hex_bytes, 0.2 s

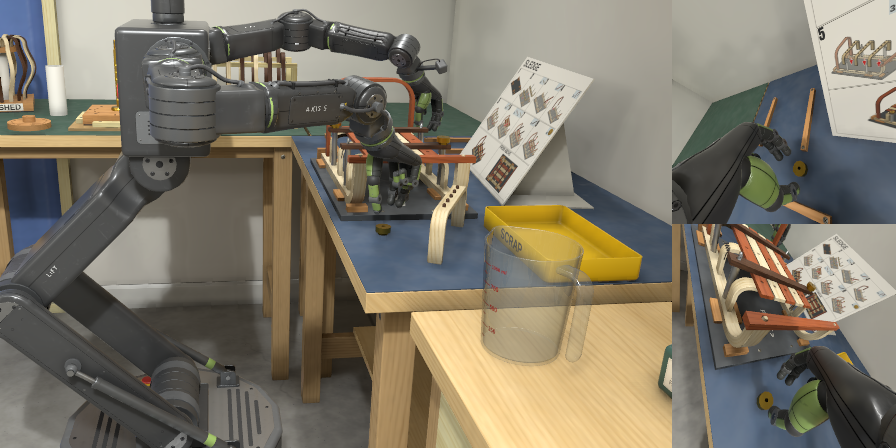R 103 366 1189, 2 100 0, 63 -1 78, 38, tips 15 20 124, 24 73 125, 6 73 125, -10 40 61, -22 40 55. L 250 350 1826, -2 100 0, -68 -2 -74, 38, tips 15 -20 124, 24 -73 125, 6 -74 126, -10 -40 61, -22 -40 55. Base. Camera 1264, 1 33 95, 100 -4 0

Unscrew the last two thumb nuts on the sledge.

7EE8C16BB80B7FCA2C9A68008008008008008008008008008008008008017FB81583E92566C8127F6AA599A80080080080080080080080080080180380C809809824800800800
